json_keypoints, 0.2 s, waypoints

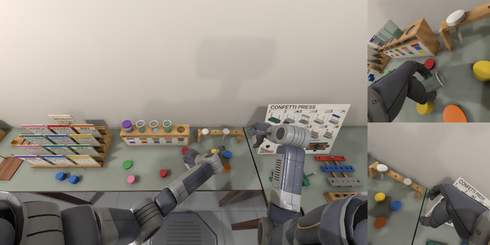R 458 -326 1012, 0 1 -100, 99 -13 0, 56, tips 15 11 125, 23 82 126, 6 83 125, -10 40 66, -22 39 60. L 427 -55 829, 0 -1 -100, -76 -65 1, 39, tips 15 -20 124, 24 -73 125, 7 -74 125, -10 -40 62, -21 -40 56. Base. Head 0 52. Camera 108 -2 1588, 61 0 -79, 0 -100 0
{"right": {"points": [457.7, -327.3, 1132.0, 419.9, -321.5, 1012.1, 495.5, -331.1, 1012.0], "thumb": [15.0, 11.2, 124.6], "index": [23.5, 82.2, 125.8], "middle": [6.3, 82.8, 125.3], "ring": [-9.8, 40.5, 66.4], "little": [-21.5, 38.8, 59.8]}, "left": {"points": [426.6, -53.9, 949.4, 404.3, -73.9, 829.6, 448.8, -35.6, 829.3], "thumb": [15.2, -19.7, 123.9], "index": [23.5, -73.0, 125.0], "middle": [6.5, -73.7, 124.8], "ring": [-9.8, -39.8, 62.1], "little": [-20.8, -39.7, 55.8]}, "base": [0.0, 0.0, 0.000], "head": [0.001, 0.908]}

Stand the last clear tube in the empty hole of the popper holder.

{"right": {"points": [457.0, -325.5, 1133.1, 418.9, -319.2, 1013.2, 494.8, -329.5, 1013.0], "thumb": [15.1, 10.9, 124.6], "index": [23.5, 82.4, 125.9], "middle": [6.3, 82.9, 125.4], "ring": [-9.8, 40.6, 66.4], "little": [-21.3, 38.7, 59.9]}, "left": {"points": [426.6, -53.9, 968.8, 409.8, -69.0, 848.9, 443.2, -40.3, 848.7], "thumb": [16.0, -33.3, 122.0], "index": [23.4, -66.0, 123.9], "middle": [6.3, -67.3, 123.1], "ring": [-9.8, -39.8, 59.1], "little": [-20.8, -39.7, 53.8]}, "head": [0.000, 0.906]}
